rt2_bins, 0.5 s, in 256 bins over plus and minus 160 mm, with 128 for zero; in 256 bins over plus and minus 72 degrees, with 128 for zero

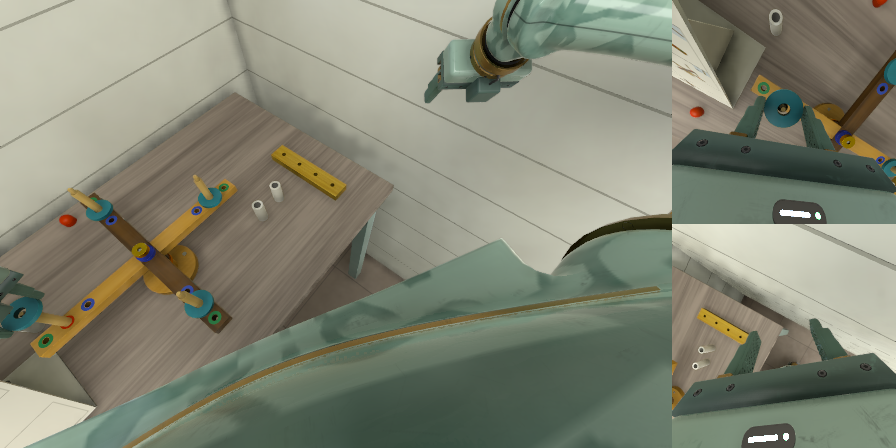R 412 -380 317, 47 -17 -86, -35 -94 -1, 68. L 363 401 199, 17 20 -96, 76 -65 0, 50. Base. Camera 99 -25 638, 43 -18 -89, -39 -92 0

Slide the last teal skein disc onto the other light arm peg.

0 128 128 128 128 128 128 96 127 128 95 128 128 128 161 128 128 128
